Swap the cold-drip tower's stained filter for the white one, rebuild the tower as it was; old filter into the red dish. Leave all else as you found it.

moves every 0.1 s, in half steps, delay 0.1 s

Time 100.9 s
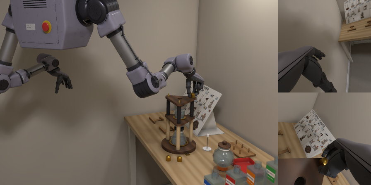C516 R572601595499600500578501562028t515525624i522569625m505568625r489540562l473538556e505568516 L383603640501600500452500412096t515512623i526395624m505394625r484394622l460398603e334569548

R501500501499614499500
R502498504497612500500t500502500i500497500m500497500l500500501
R503498503496612499500t500504500i500496500m500496500
R503500503496614499500i500496500
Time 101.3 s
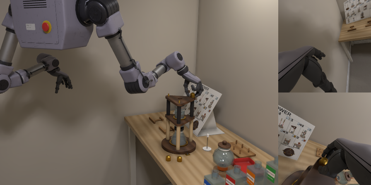C516 R572601595499600501599501487028t515525624i522568625m505569625r489540566l473538559e497568536 L383603640501600500452500412096t515512623i526395624m505394625r484394622l460398603e334569548

R501500501499616499500t500503500i500496500m500496500
R501498501499590499500t500503500i500496500m500496500
R500496500497550500500i500501500m500501500
R497498500497492500500t500503499i500498499m500498499
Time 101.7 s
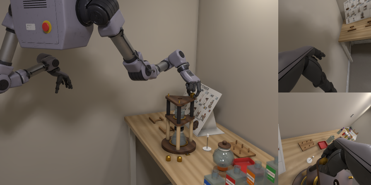C516 R573601596500600501564501423021t515529624i522564625m505565626r489540566l473537559e501557555 L383603640501600500452501412096t515512623i526395624m505394625r484394622l460398603e334569548

R497500500499436501500t501511497i500494498m500493497r500500498l500500498
R497502497499400501500t502519494i499489497m500488496r500500497
R499502499500386500500t501519494i499489497m500489496l500500497
R497500497500386500500i499489497m500489496r500500497
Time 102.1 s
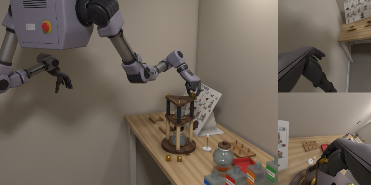C516 R573601596499600500585501447017t516531624i522563625m505565625r489540564l473537558e498563548 L383603640501600500452500412096t515512623i526395624m505394625r484394622l460398603e334569548

R497500497501384499500t500520493r500500497l500500498
R498500496501384499500l500500498
R498500496500386500500r500501497l500500498
R501502496500384500500
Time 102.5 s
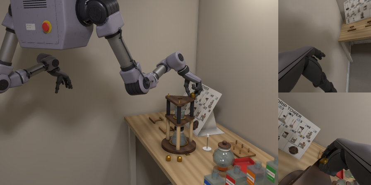C516 R572601596500600500597500525016t516531624i522562625m505564625r489540560l473537555e498569527 L383603640501600500452500412096t515512623i526395624m505394625r484394622l460398603e334569549

R501502496500386500500r500501497l500501498
R501500496501384501500
R504502496501386501500
R504502496501386501500i499491497r500501499l500501498
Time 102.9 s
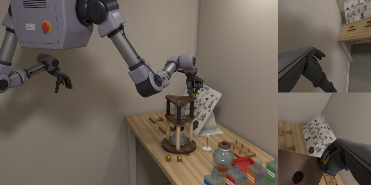C516 R572601595500600499549501587016t516531624i522561625m505564625r488541557l473538553e511564511 L383603640501600500452500412096t515512623i526395624m505394625r484394622l460398603e333569549

R506500497501386501500
R506502497501386501500
R507502498500384500500
R507502498500392500500
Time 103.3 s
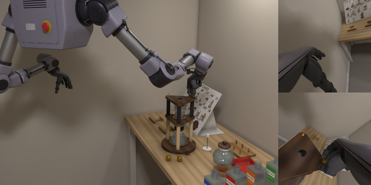C516 R572601595500600499471501596016t517531624i522562625m505564625r488542556l472539551e524554516 L383603640501600500452500412096t515512623i526395624m505394625r484394622l460398603e334569548

R506502500500402500500
R504500501499412501500t498515495i499491497m500492497r500501500l500501500
R503500503499442501500t499506499i500496499m500496499
R500498503499480501500t500499500i500499500m500499500r500499500l500499500
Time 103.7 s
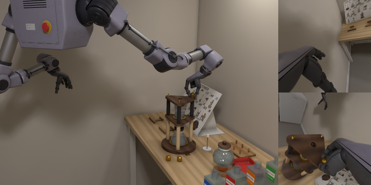C516 R573601594500600500416500554016t517532623i522563625m505565625r488542556l472539551e529542541 L383603640501600500452500412096t515512623i526395624m505394625r484394622l460398603e334569548

R501500501499528499500t500499500i500500499m500500499r500499500l500499500
R501502501499566499500t500499500i500501500m500501500
R500502500501590499500
R499500501503604500500t500498500i500501500m500502500
